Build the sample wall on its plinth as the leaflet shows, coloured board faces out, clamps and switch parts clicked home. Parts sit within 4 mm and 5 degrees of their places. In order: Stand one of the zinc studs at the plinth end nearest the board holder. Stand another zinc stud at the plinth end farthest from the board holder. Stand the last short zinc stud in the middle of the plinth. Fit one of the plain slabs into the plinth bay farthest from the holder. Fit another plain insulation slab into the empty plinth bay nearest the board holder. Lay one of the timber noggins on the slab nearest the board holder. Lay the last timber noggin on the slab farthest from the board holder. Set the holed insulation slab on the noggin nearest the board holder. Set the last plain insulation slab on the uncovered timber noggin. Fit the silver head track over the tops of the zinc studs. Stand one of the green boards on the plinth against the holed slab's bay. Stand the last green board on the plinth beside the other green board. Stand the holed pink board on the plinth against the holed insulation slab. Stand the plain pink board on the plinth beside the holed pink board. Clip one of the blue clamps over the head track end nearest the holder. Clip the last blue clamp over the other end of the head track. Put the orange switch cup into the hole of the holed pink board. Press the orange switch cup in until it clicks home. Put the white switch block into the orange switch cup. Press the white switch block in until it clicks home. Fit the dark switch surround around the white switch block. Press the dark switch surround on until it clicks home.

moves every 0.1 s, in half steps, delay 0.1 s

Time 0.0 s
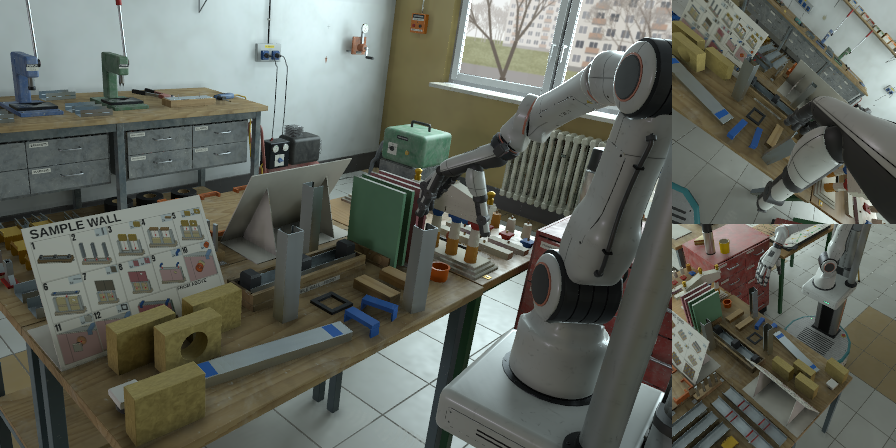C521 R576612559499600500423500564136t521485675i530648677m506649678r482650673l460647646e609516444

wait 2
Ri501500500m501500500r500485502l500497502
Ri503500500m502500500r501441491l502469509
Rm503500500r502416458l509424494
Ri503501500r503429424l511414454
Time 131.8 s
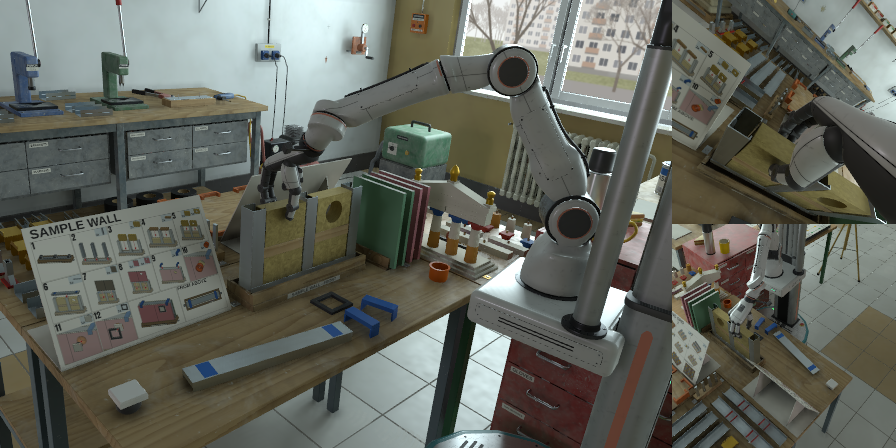C521 R474631601501600500429500571047t521531677i534600678m509600679r486561579l469559572e595528564

Rt500495500r500497510l501497508
Rl500499504
Rr500500505l501500502
Rr500500503l501500502
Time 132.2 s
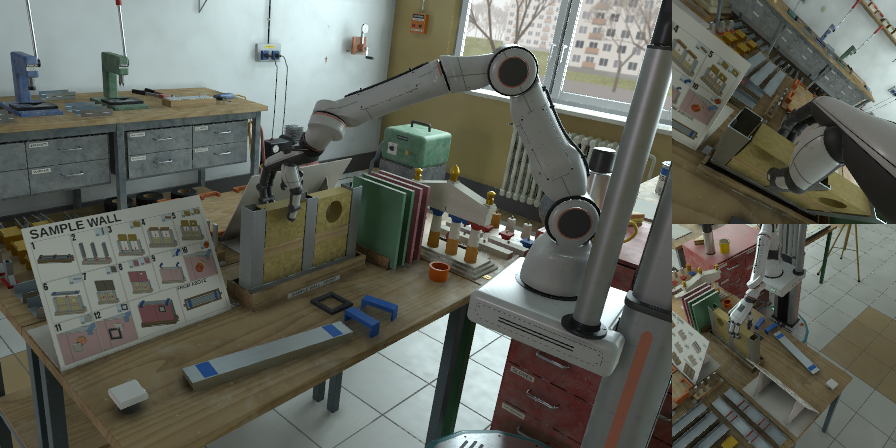C521 R474631601501600500429500571063t521524677i534608678m509609679r486558589l469556580e595528564

Rm500500499r500500503l501499503
hold
Rr500499502l500500503
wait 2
R504462499t500495500i499505500m500505500
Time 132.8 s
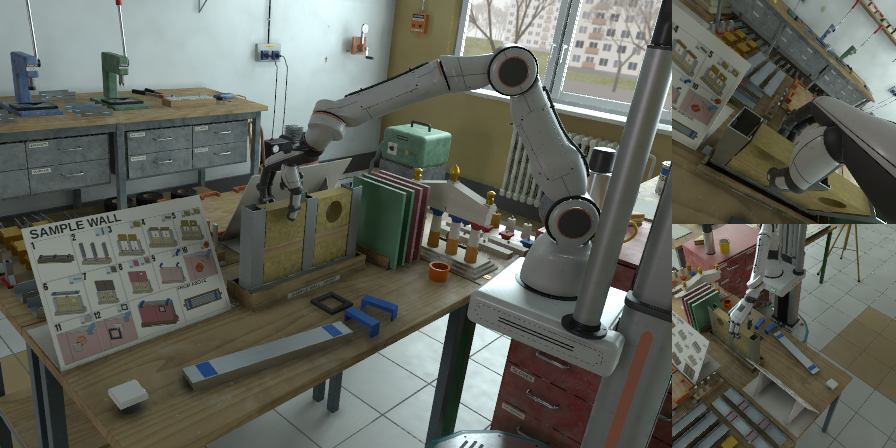C521 R474631601501600500429500571063t521524677i534609678m509609678r486557593l469555584e595528564

R505428497
R512412479i500504500
R522422459
R534454431500502500500
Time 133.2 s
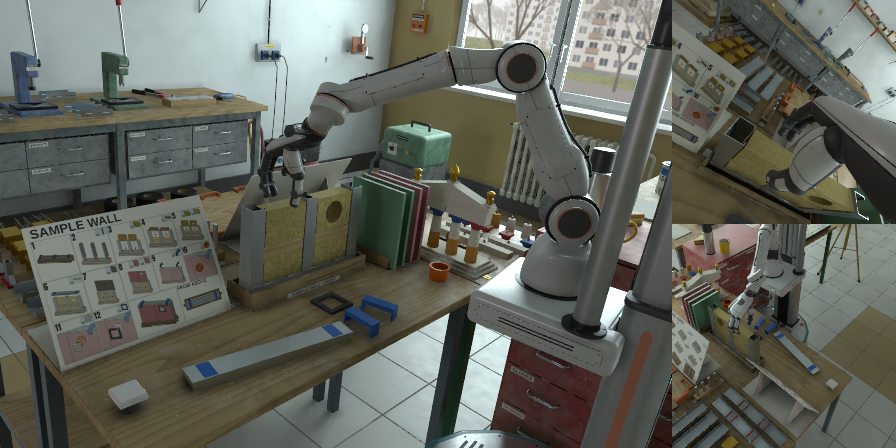C521 R475619599500600500429500571072t521520677i533613678m509613678r486557594l469555584e600525563

R542488411
R539518404500504498500
R533534403498506498500
R522546403498506498500
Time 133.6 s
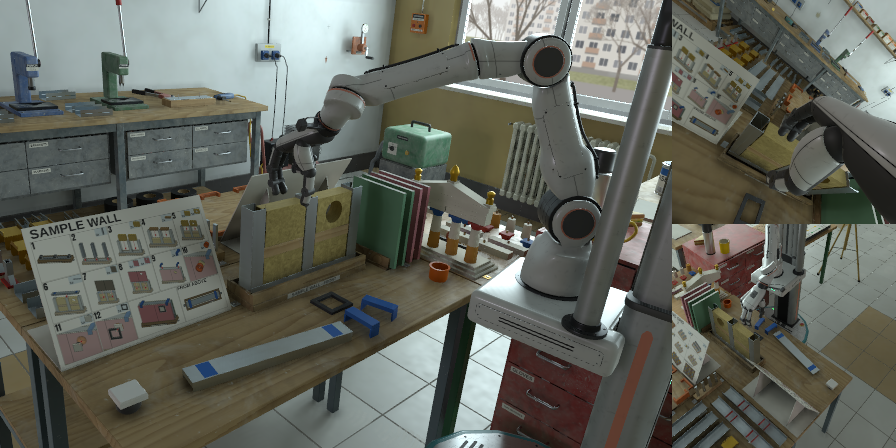C521 R482615582500600501431499572073t521520677i534613678m509614678r486557594l469555584e609521557

R513556405498506498500
R506562411498506498500
R500562414498504500500
R498566415500504500500
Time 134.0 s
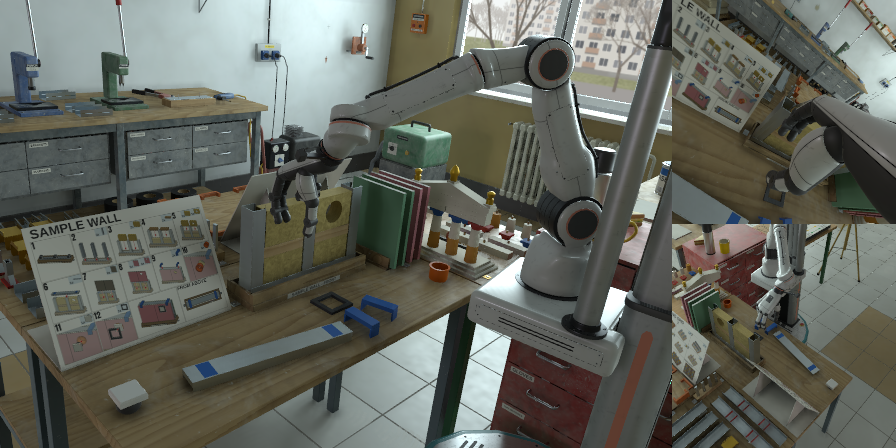C521 R485626561500600500435500576073t521520677i534613678m509614678r486557594l469555584e606522551

R495566417500506498500
R491568420498506500500
R490570422498504500500
R490576424498504500500
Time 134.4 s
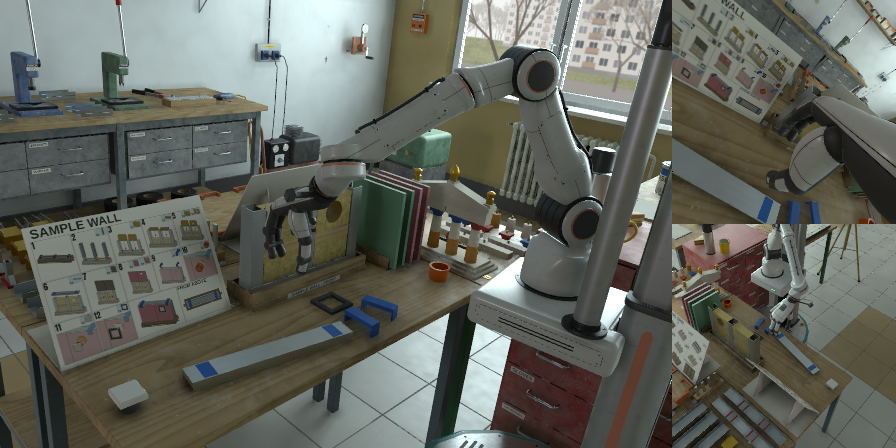C521 R484642542500600500438500579073t521520677i534613678m509614678r486557594l469555584e596528544

R491578428498506500500
R493582438498506500500
R495584446
R498582464
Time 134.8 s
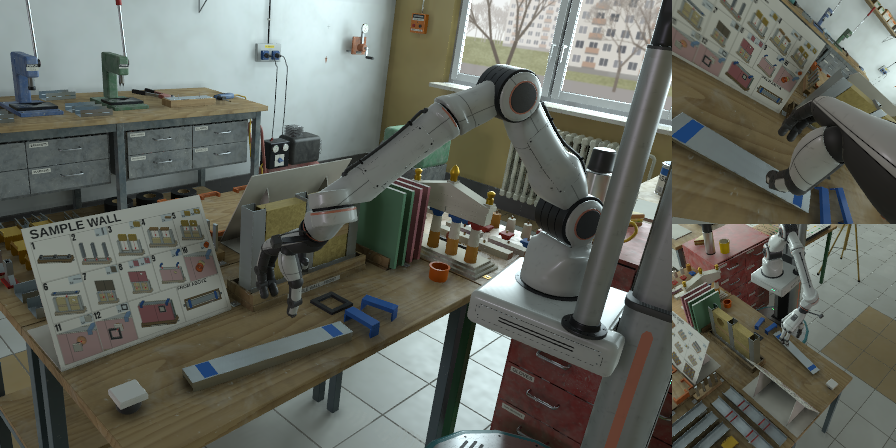C521 R482659527501600500442500581073t521520677i534613678m509614678r486557594l469555584e586538534

R500568482498500502500
R501538494
hold
hold
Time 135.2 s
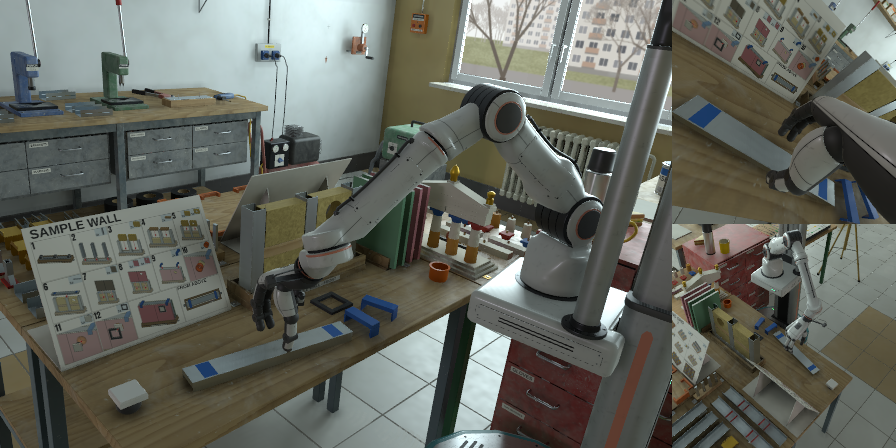C521 R481674521501600500442500582073t521520677i534613678m509614678r486557594l469555584e580546529

hold
hold
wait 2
R500498500
hold
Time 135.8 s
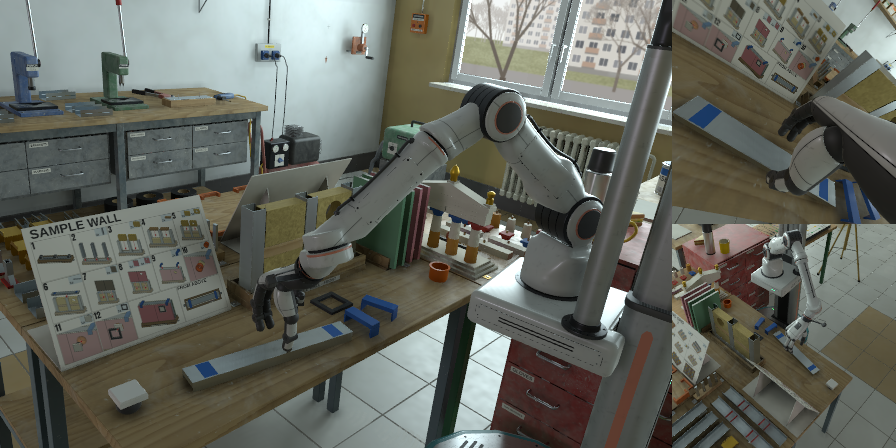C521 R481674521500600500442500582073t521520677i534613678m509614678r486557594l469555584e580545529

R500498502
hold
hold
hold
R500522502
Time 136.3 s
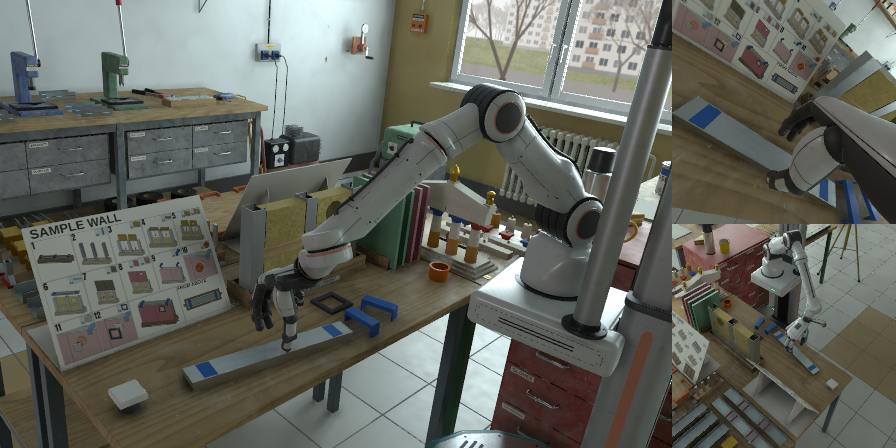C521 R481674521500600500442501582073t521520677i534613678m509614678r486557594l469555584e580546530

R501544504500502500500
R501552504
R500540502
R502522500
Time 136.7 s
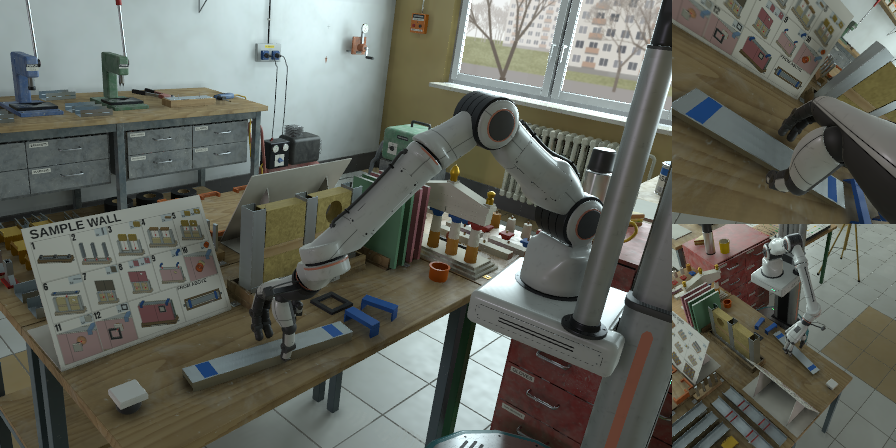C521 R480682522501600500443501582073t521520677i534613678m509614678r486557594l469555584e576550528

hold
hold
hold
R502498502t500504500i500497500m500498500
Rt500506500i500495500m500495500
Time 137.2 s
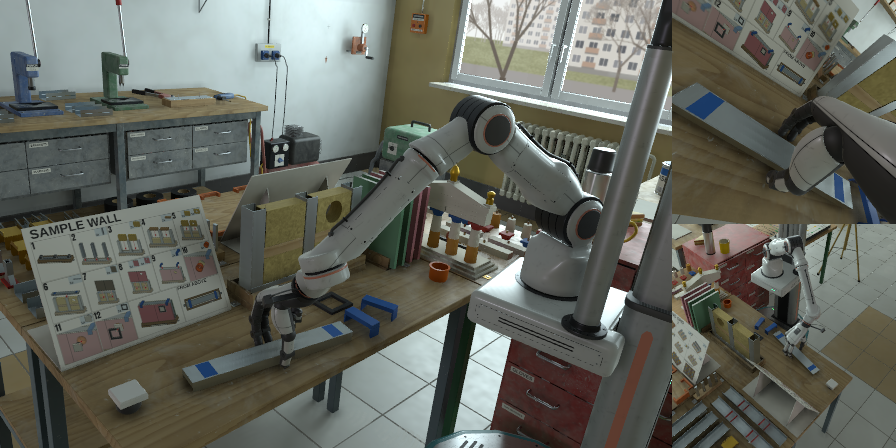C521 R480685521500600500443501582073t521520677i534613678m509614678r486557594l469555584e575552528

Rt500506500i500495500
Rt500505500i500495500m500495500
Rt500504500i500494500m500495500
Rt500504500i500494500
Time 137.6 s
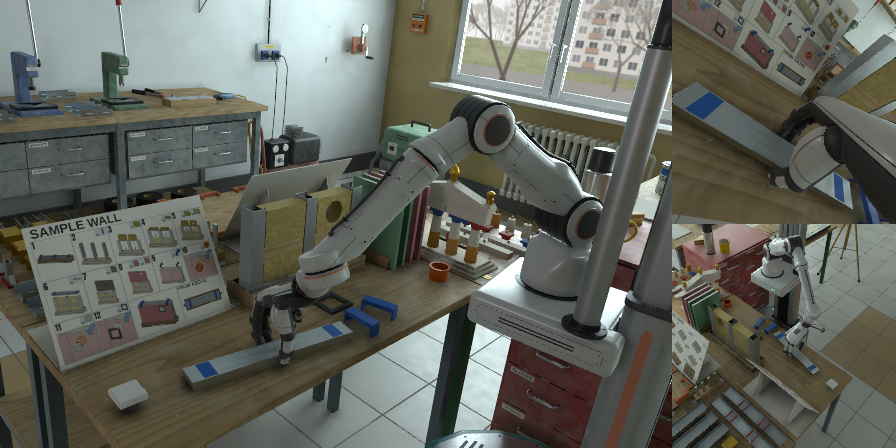C521 R480685522500600500443501582060t521526677i534607678m509608678r486557594l469555584e575551528

Rt500504500i500494500m500496500
Rt500505500i500494500m500496500
Rt500499500i500499500m500496501
Rm500496500
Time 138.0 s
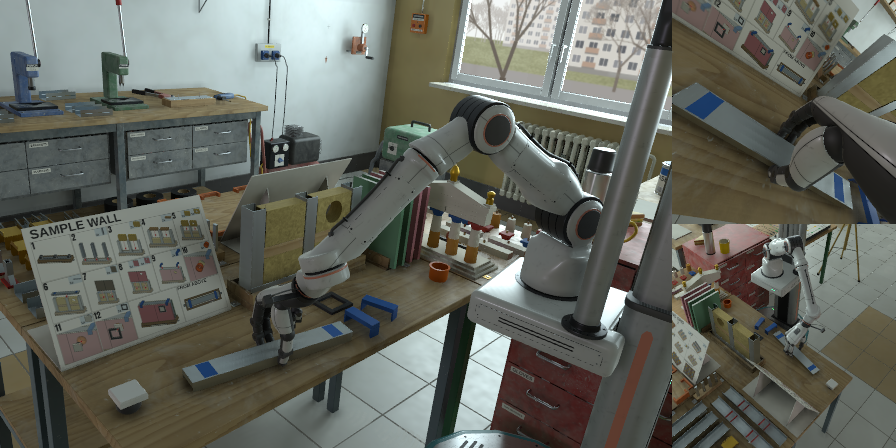C521 R480685522500600500443501582052t521529677i534602679m508602678r486557594l469555584e575551528

Rt501506499i499496499m500499499
Rt501515497i499492498m500497498r500501497l501501497
Rt502522496i499490498m500494498r500500496l501501496
Rt502521496i499490498m500493498r500500496
R502494502i499489498m500492498r500500496l501501496
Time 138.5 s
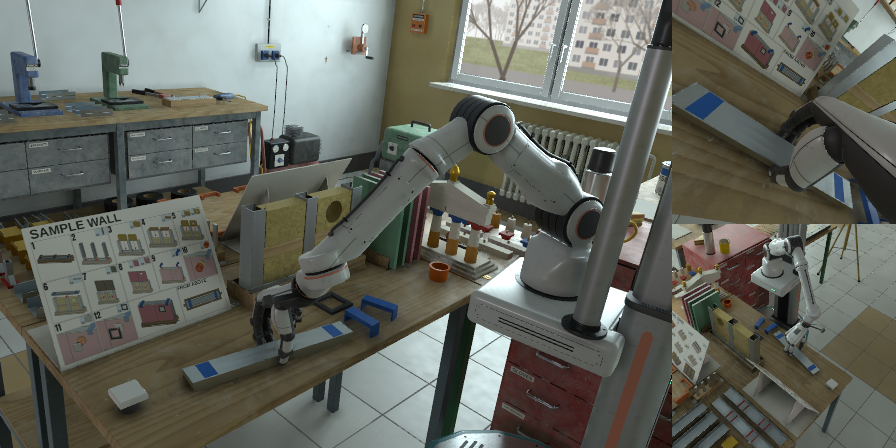C521 R480685522500600500443501582050t521530677i534601678m509602677r486557591l470556582e575552528

R502474502r500500496
R503450503r500501496l501501497
R503426514r500501496l500501497
R506412527500498500500
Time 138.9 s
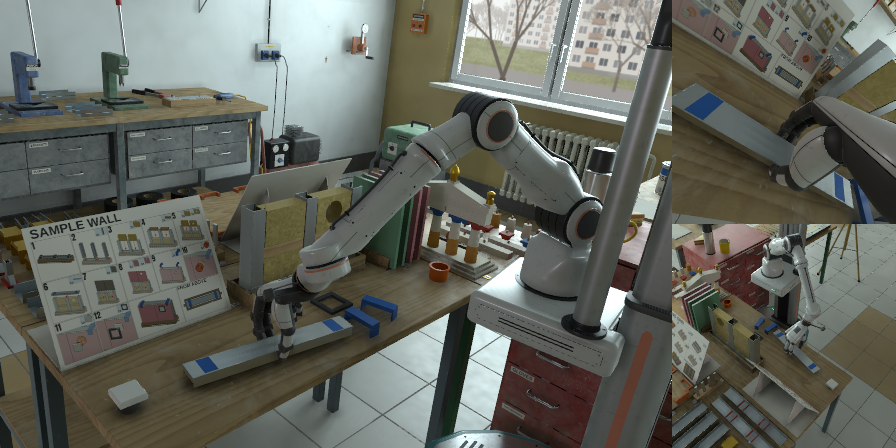C521 R480680522500600500443500582049t521530677i534601678m509601678r486557586l470557578e577549529

R509406543r499501496l500501497
R511408553500498500500
R512414559500496500500r499501497l500501497
R513418561500494500500
